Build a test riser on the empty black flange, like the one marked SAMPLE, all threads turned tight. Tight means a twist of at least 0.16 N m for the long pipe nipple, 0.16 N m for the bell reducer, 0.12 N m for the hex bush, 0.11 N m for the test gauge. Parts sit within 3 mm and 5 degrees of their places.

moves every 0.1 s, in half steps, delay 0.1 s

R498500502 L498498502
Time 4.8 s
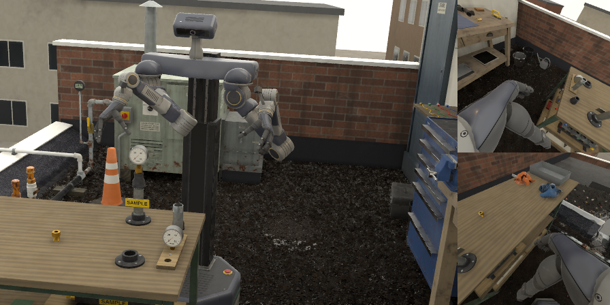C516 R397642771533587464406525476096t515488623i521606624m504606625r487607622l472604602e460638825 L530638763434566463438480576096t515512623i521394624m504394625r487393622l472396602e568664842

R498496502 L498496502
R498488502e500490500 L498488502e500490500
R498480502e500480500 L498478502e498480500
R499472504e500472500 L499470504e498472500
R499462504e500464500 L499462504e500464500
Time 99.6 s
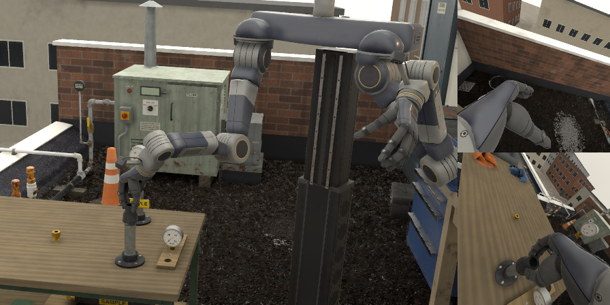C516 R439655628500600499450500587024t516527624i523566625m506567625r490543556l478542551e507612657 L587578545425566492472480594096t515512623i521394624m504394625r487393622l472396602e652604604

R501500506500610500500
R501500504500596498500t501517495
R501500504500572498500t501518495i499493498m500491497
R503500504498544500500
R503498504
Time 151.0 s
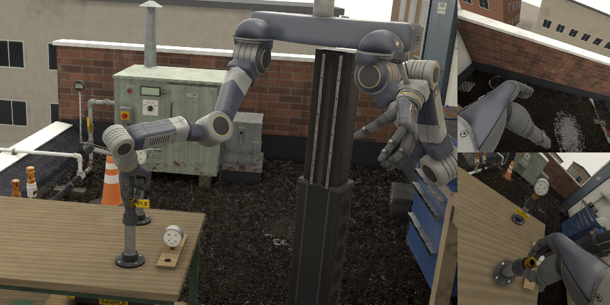C516 R439650627500600500512500599026t516526625i524567625m506567625r490543556l478542551e500602647 L587578545425566492472480594096t515512623i521394624m504394625r487393622l472396602e652603604

R499500504498400502500i500504500r500496505l501498506
R501500504498392502500r500498505l500499504
R502500502500392500500r500500504l500500503
R500500502502392500500r500501503l500500502
R500500502500392500500r500500502
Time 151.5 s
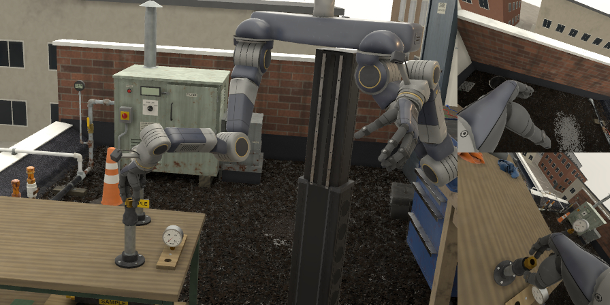C516 R440650628500600499426501567036t515521625i524572625m506572625r490541563l478540557e514619667 L587578546425566492472480594096t515512623i521394624m504394625r487393622l472396602e652603604

R499500504500392500500r500500502
R499498504500392500500r500500502l501500501
R499498504500394500500r500500501
R498498504498396502500l500499501
R498500504498398502500l500499501e492504531
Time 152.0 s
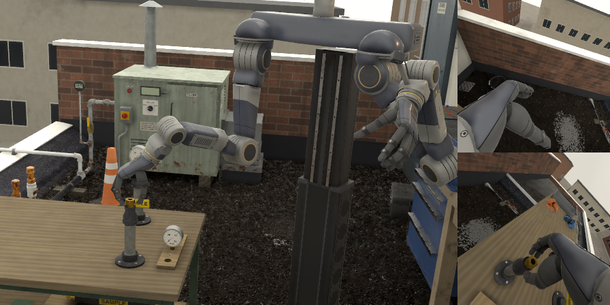C516 R440650628501600501404501472036t515521625i524572625m506572625r490541566l479540559e519624686 L587578546425566492472480594096t515512623i521394624m504394625r487393622l472396602e652603604

R498500504500398500500e469500520
R498500504500396500500
R498500504498396500500
R498500504498396498500
R498498504500394500500
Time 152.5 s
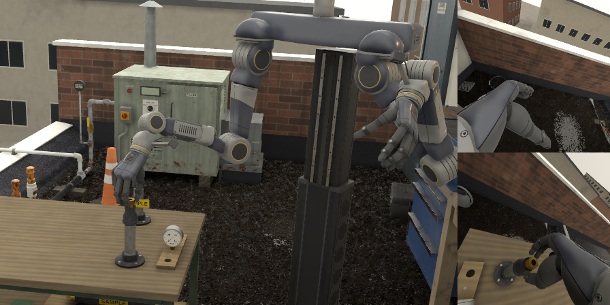C516 R440650628500600500469500405036t515521625i524572625m506572625r490541566l478539560e507623685 L586578546425566492472480594096t515512623i521394624m504394625r487393622l472396602e652603604

R500498502500390500500
R499498504500390500500
R499498504500392500500
R499498504500392500500
R500498502500392500500
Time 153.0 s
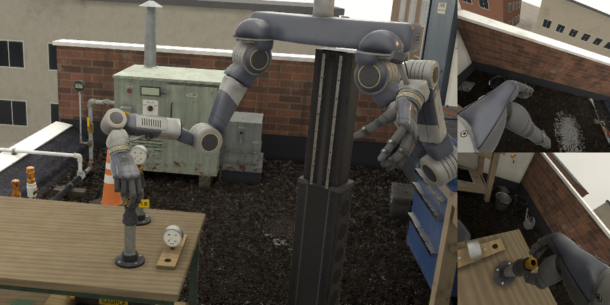C516 R439650628500600500566500425036t515521625i524572625m506572625r490541566l478539560e483610678 L586578546425566492472480594096t515512623i521394624m504394625r487393622l472396602e652603604

R502498502500392500500
R502500502500396500500
R502500502500402500500
R502498502500412500500e470446468
R502498502500430500500e476456483
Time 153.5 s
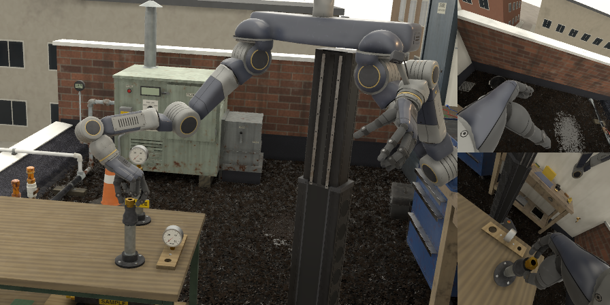C516 R439650628500600500599500512036t515521625i524572625m506572625r490541566l478539560e470594668 L586578546425566492472480594096t515512623i521394624m504394625r487393622l472396602e652604604

R501498504500452500500
R501500504498478500500
hold
R502498502500500500500
R502498502
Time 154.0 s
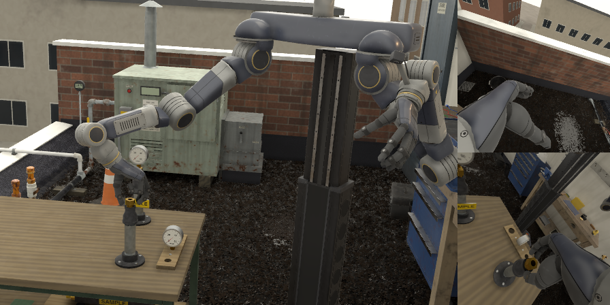C516 R439650628500600500591500541036t515521625i524572625m506572625r490541566l478539560e468591666 L586578546425566492472480594096t515512623i521394624m504394625r487393622l472396602e652604604

Rt500508500i500493500m501493500
Rt500504500i500499500m500499500
Rt501515497i499493499m500494498r500500499l501500498
R502498502500502500500t500505500i500495500m500495500r500499500l501500500
R502498502500508500500t499499500i500496500m500496500
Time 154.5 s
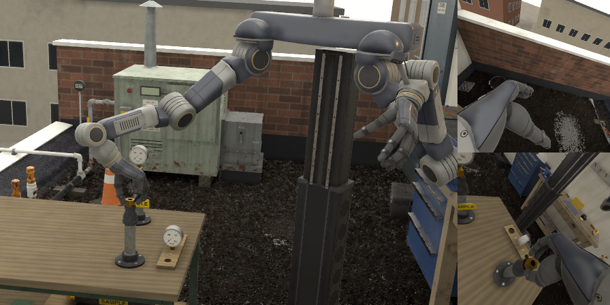C516 R439650628500600500591500541024t516528624i523567625m506567624r490541565l479539559e468591666 L586578546425566492472480594096t515512623i521394624m504394625r487393622l472396602e652604604

R504498502500522500500i500497500m500497501r500500501l500500501
R504500502498542500500t500509498i499497499m500497499
R502500502498572502500t502520494i499492498m500493497r500500497l500500498e503530541
R502500502500594500500t502520494
R502498502500602500500t502521493i499491497m499492496r500500497l501500497
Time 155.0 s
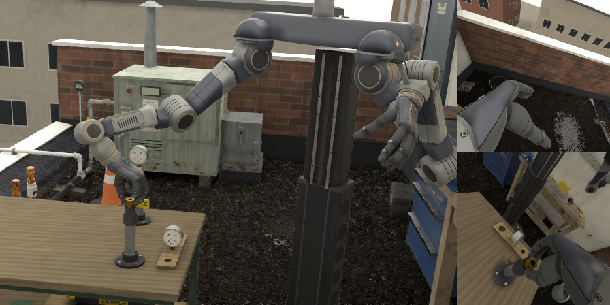C516 R439650628499600500600501499018t515530624i524563625m506563625r490540565l479539559e470598675 L586578546425566492472480594096t515512623i521394624m504394625r487393622l472396602e652603604

R502498502500604500500t502522493i498490497m499490496r500500497l501501497
R504498502500604500500t502521493r500500497
R502498500500604500500t502519493i498491497m500491496r500500497l500500498
R502498500500604500500t503521493i499490497m500490496r500500497l500500498
R502498500498604500500t503522492i499489496l500500498
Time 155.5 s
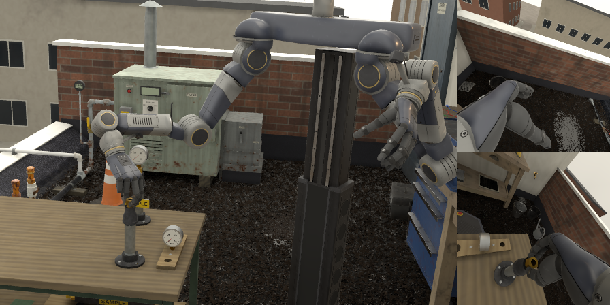C516 R439650628500600500554500416017t515531624i523562625m506563625r490540560l479540555e488615686 L586578546425566492472480594096t515512623i521394624m504394625r487393622l472396602e652603604

R500498500498602500500t503524491m500489495r500501497l500501498
R502498502500602500500t503523491l500501498
R502498502500604500500t503522492i498490496
R500498500500602500500
R500498502500600500500t503521493r499501499l500501499
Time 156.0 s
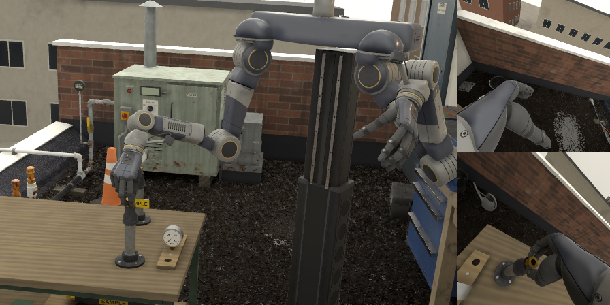C516 R439650628500600500460500408017t515531624i524562625m506564625r490541557l479541552e511624691 L586578545425566492472480594096t515512623i521394624m504394625r487393622l472396602e652603604

R500498502500600500500
R500498502500600500500e522502489
R500498502500600500500t502520493i497490497m499490496r500502499
R500498502500602500500
R500498502500604500500
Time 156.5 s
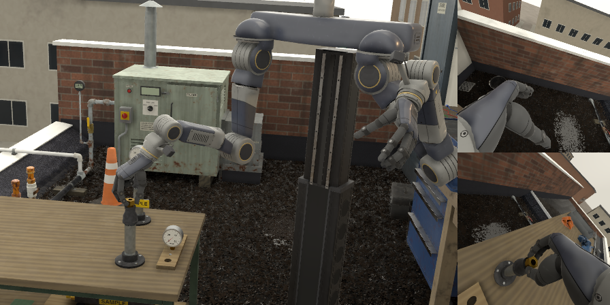C516 R439651628500600500403500478017t515531624i524562625m506563625r490542556l478542551e515624688 L586578545425566492472480594096t515512623i521394624m504394625r487393622l472396602e652603604

R499498504500604500500
R499498504500604500500
R499498504500604500500
R499498506500604500500
R501498506500604500500
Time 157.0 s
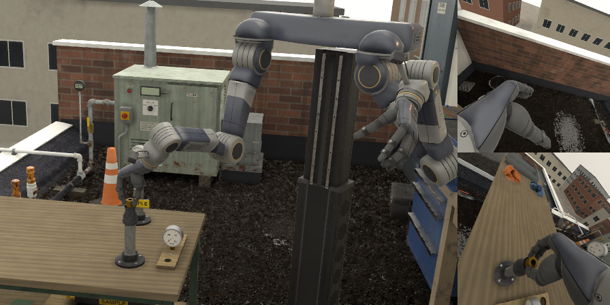C516 R439651627500600500427500569017t515531624i523562625m506563625r490543556l478542551e504617668 L586578545425566492472480594096t515512623i521394624m504394625r487393622l472396602e652603604

R501498504500602500500
R499498506500592500500e467442425
R499498506500582500500e481438425
R501498506498572500500e486438434
R503498504498560500500e480446451
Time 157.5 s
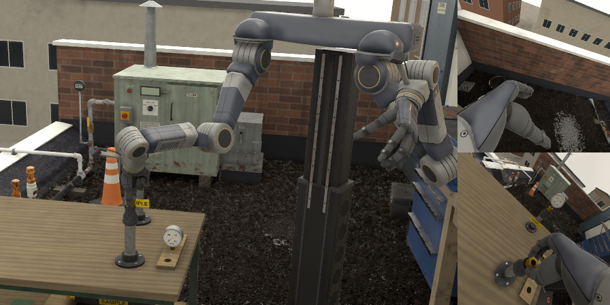C516 R439651628499600500506500600017t515530624i523562625m506563624r490543556l478542551e497602648 L586578545425566492472480594096t515512623i521394624m504394625r487393622l472396602e652603604

R503498504500542500500
R503498504500520500500t501520493m500492496
hold
Ri499491497m500492497
Rt500520493
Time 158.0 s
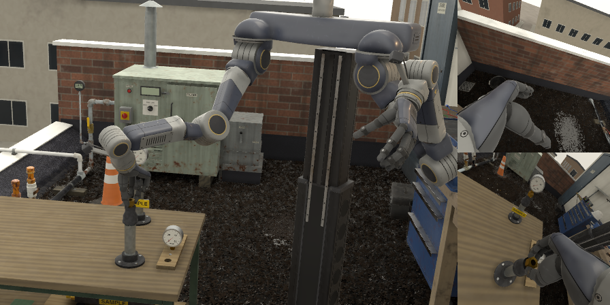C516 R439651628500600500531500595017t516530624i523562625m506563624r490543556l478542551e495597645 L586578546425566492472480594096t515512623i521394624m504394625r487393622l472396602e652604604

Rt500511497i499495498m500495498
R501498504t500501500i499500500m500499500
R501498504500496500500t500499500i499501500m500501500
R502498502500490500500t500498500i500502500m500503500
R502498502498476500500t500497500i500503500m500504500
R501500504498454500500t499494500i500507500m500507500r500499502l500499501e533530510
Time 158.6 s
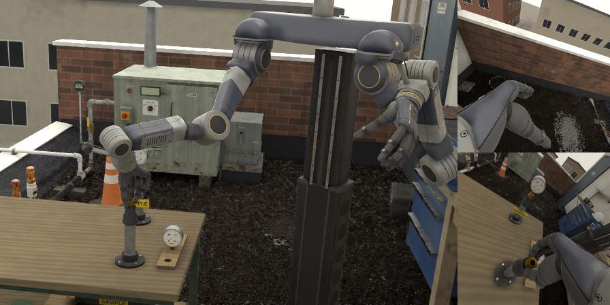C516 R439650628500600500526500597023t516527624i523565625m506565625r490543556l478542551e496599646 L586578546425566492472480594096t515512623i521394624m504394625r487393622l472396602e652603604

R499500504500430500500t499493500i500508500r500498504l500499504
R500500502500408500500t499495500i500505500m500504500r500497505l500499503
R500500502500398502500t500498500r500499506l501499505
R501500504500394502500l500500503
R501500504500394500500m500501500r500500504l500500503
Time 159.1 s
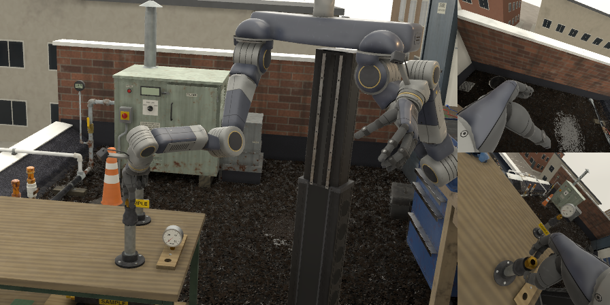C516 R439650627500600500451500587036t515521624i523572625m506572625r490540562l478540556e510615660 L587578545425566492472480594096t515512623i521394624m504394625r487393622l472396602e652603604

R500500502500394500500l500500502
R500498502500394500500r500500502
R499498504500394500500
R499500504500394500500r500500501l501500501
R499500504500396502500
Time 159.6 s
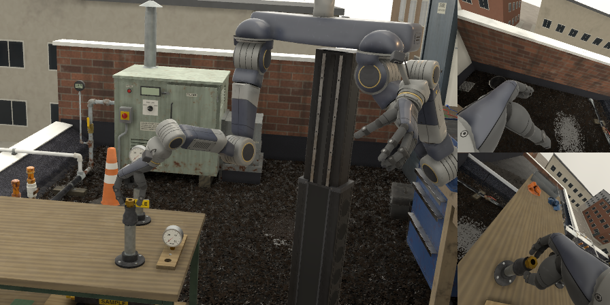C516 R439650628501600500400501505036t515521624i523572625m506572625r490541565l478540558e518624682 L587578546425566492472480594096t515512623i521394624m504394625r487393622l472396602e652603604

R498500504500400502500
R498500504500400500500l500499501e485502524
R498498502500398500500e464498518
R498500504500396500500
R498500504500394498500
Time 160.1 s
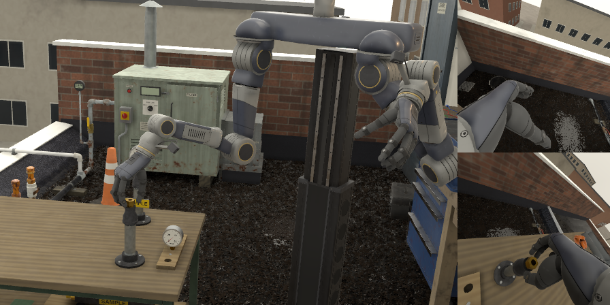C516 R439650627499600501439500420037t515521624i523572625m506572625r490540566l479539560e513624688 L587578545425566492472480594096t515512623i521394624m504394625r487393622l472396602e652603604

R499500504498394498500
R499498504498394500500
R499498504500394500500
R499498504500392500500
R500498502500392500500
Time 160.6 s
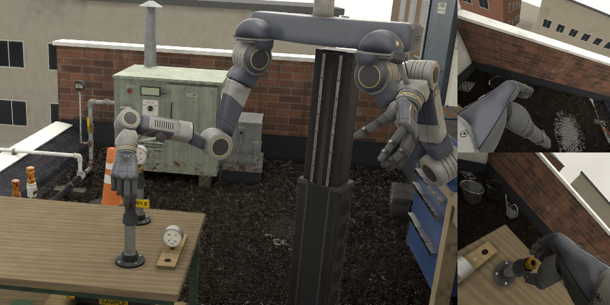C516 R439651628500600500535500406037t515521624i523572625m506572625r490540566l479539560e491616681 L586578546425566492472480594096t515512623i521394624m504394625r487393622l472396602e652603604

R500498502500394500500
R502498502500394500500
R502498502500394500500
R502500502500394500500
R502500502500402500500
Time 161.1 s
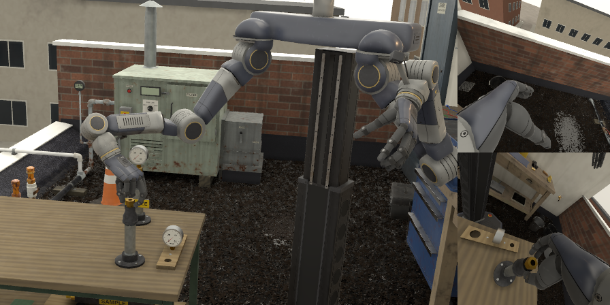C516 R439650628500600500598500480037t515521624i523572625m506572625r490540566l479539560e472598671 L586578546425566492472480594096t515512623i521394624m504394625r487393622l472396602e652603604

R502498502500424500500
R502498502500448500500e487472478
R501500504500474500500
hold
hold
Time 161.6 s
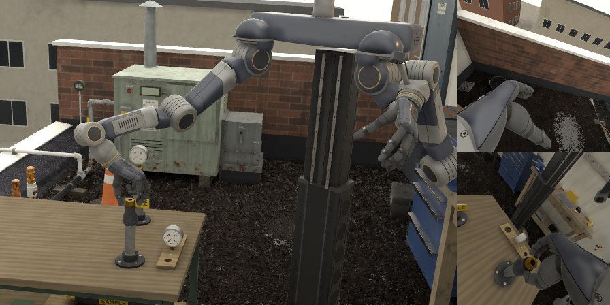C516 R439650628500600500595500532036t515521624i523572625m506572625r490540566l479539560e469592666 L587578545425566492472480594096t515512623i521394624m504394625r487393622l472396602e652604604

hold
Rt500506500i500495500m500495500
Rt500512500i500489500m500489500
Ri500489500m500489500
R502498502500504500500t500510498i500496499m500496499r500500499l500500499
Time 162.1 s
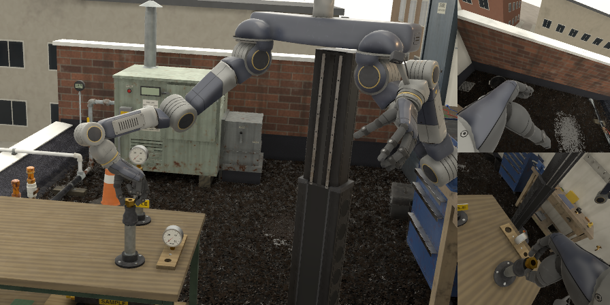C516 R439651628500600500595500531020t515528625i523563625m506564625r490540566l479539560e469592666 L586578545425566492472480594096t515512623i521394624m504394625r487393622l472396602e652604604

R502498502500518500500t502522492i499493497m500493496r500500497l501500497
R502498502498534500500t504534484i498486494m499487492
R504498502498564500500t504533484i498485494m499485493r500500497l501501497
R506496503500590500500t504535483i497482493m499482492r500500497l501500497
R506496503500602500500m500482492l500500498
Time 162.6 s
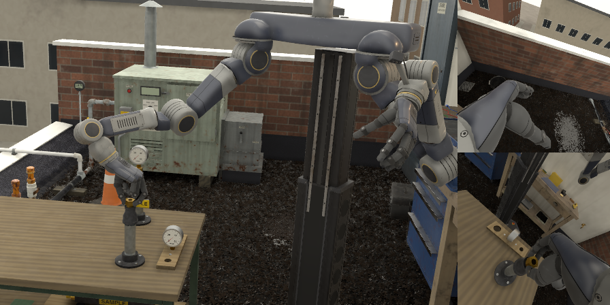C516 R439651628500600500599500486016t516532623i524562624m505563624r490540562l479540556e472599673 L586578546425566492472480594096t515512623i521394624m504394625r487393622l472396602e652604604

R504496501498604500500r500500497l500500498
R504496501498606500500t503533484i498484494m501484493r500500497l500500498
R502496500500606500500t503531486i498485495m500485493l500501498
R502498498500604500500t503530487i498486495r500501498l500501498
R502498498500604502500t503528489i497487496m499486494
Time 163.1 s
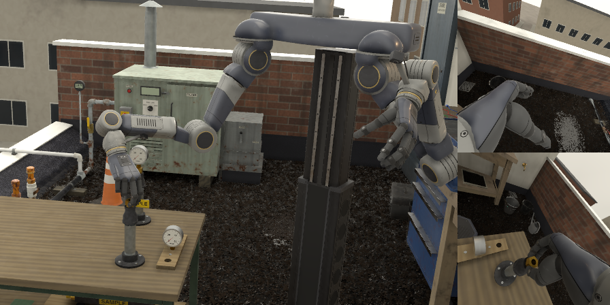C516 R439651628500600500542500409016t515532624i524562625m506563624r490540558l479540553e490616683 L586578546425566492472480594096t515512623i521394624m504394625r487393622l472396602e652603604

R502498500500604502500t502526490i498488496m500487495r500501498l500501499
R500498500498604500500t502525490i498489496m500488495r499501499l500501499
R500498500498602500500t502524491
R500498500500602500500t502523491i498490496m499489495r499501499l500501499
R500498500500602500500t502522492i498490497r500502499
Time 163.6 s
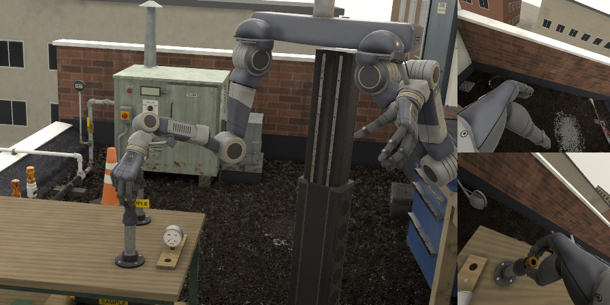C516 R439651628500600500449500414016t515531624i524562625m506564625r490542557l478542551e513624689 L587578545425566492472480594096t515512623i521394624m504394625r487393622l472396602e652603604

R500498502500600500500e538502503
R500498502500600500500t503524491m500488495e524498485
R500498502500604500500
R499498504500606500500
R498498504500606500500
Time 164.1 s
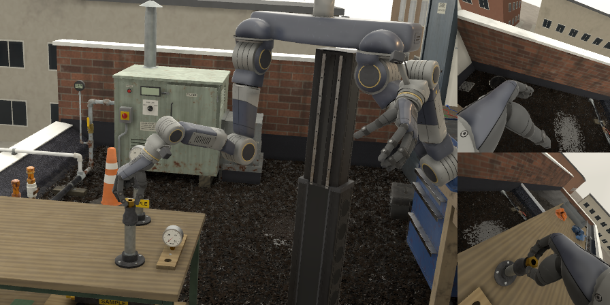C516 R439651628500600500400500493016t515531624i524562625m506564625r490543556l478542551e517624685 L586578545425566492472480594096t515512623i521394624m504394625r487393622l472396602e652603604

R499498504500604500500
R499498504500604500500
R499498504500606500500t503523492
R499498504500604500500
R499498506500604500500
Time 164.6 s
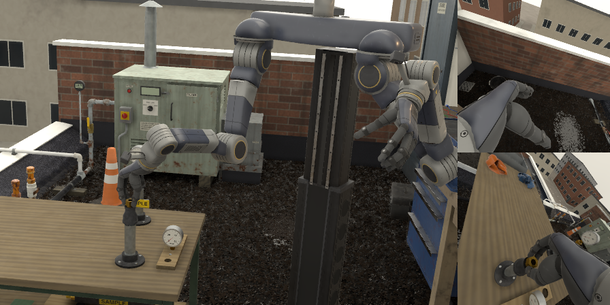C516 R439651627499600500439500580017t516531624i524562625m506563625r490543556l478542551e508616664 L586578545425566492472480594096t515512623i521394624m504394625r487393622l472396602e652603604

R499498506500604498500
R501498506498604498500
R501498506500602500500t504522492i497491497m499489496e452424435
R503498506500584500500
R508498503500560500500t509521492i498494497m499489495e468448470
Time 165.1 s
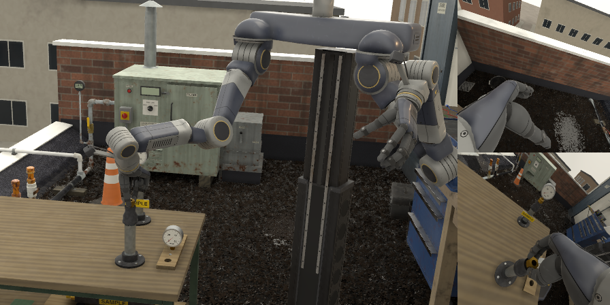C516 R438651628499600500527500596016t511531624i524560625m507565625r490543556l478542551e495598646 L586578545425566492472480594096t515512623i521394624m504394625r487393622l472396602e652604604

R508498503498534500500t510521493e482468482
Rt512520493i499495498m499488495
Rt512523492i498494498m499486494
Rt512525491i498493498m499485494
Rt510520493i498494498m499487495
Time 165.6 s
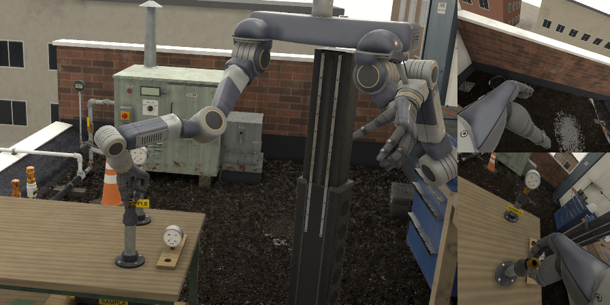C516 R438651628499600500540500592016t511531624i524559624m508565625r490543556l478542551e493594644 L586578546426566492472480594096t515512623i521394624m504394625r487393622l472396602e652604604

Rt504508498i499498499m499495498
Rt500499500i500501500m499501500
Rt500498500i500502500m500502500
R508498501500500500500t500497500i500503500m500503500
R506500501500498500500t500497500i500503500m500504500
R502500502498496500500t502488500i500511500m500511500r500499502l500499501
R499500504498480500500t503481500i501523500m500518500r500498506l501498505
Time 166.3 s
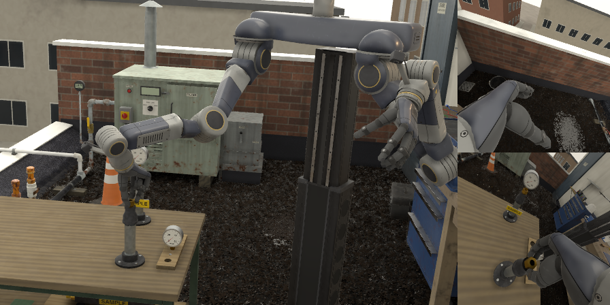C516 R440650628500600500539500592026t511527624i525565625m507570625r490543556l478542551e493595644 L587578546425566492472480594096t515512623i521394624m504394625r487393622l472396602e652603604

R498498504500460500500t503476500i499528500m499523500r500498504l500498504
R499498504500442500500t502478500i499522500m499520500r500497504l501498506
R501494504500436500500t501486500i499512500m499511500r500498504
R502484502500448502500l501500504
R502472502500466502500l500500502
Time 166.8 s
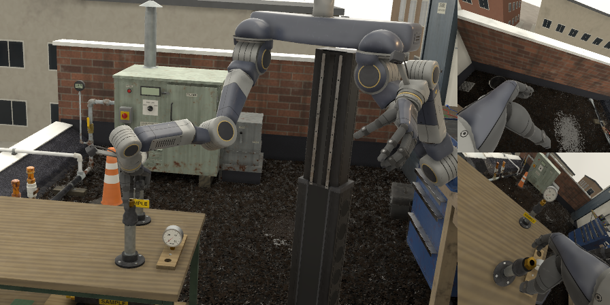C516 R439649628500600500496500600085t514497624i524597625m506597625r490539563l479539558e503604649 L586578545425566492472480594096t515512623i521394624m504394625r487393622l472396602e652603604

R501462504500472500500r500501502
R501458504500468500500e519514506
R511470509500464500500e535520510
R524488515500464500500e546526520
R533506522500464500500e552534533
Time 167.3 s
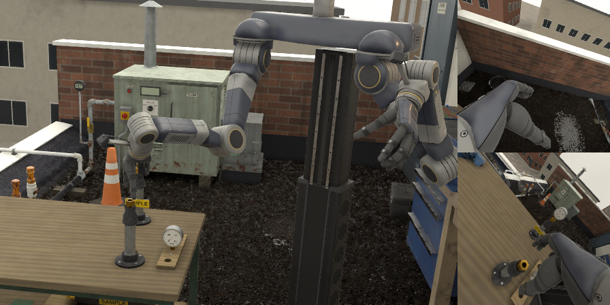C516 R441641629500600499465500594086t515496624i524597625m506597625r490540566l478539559e511610653 L586578545425566492472480594096t515512623i521394624m504394625r487393622l472396602e652603604

R539518527500464500500e549540546
R541524527502466500500
R539526525502466500500
R537528525500464500500
R535530525500464500500
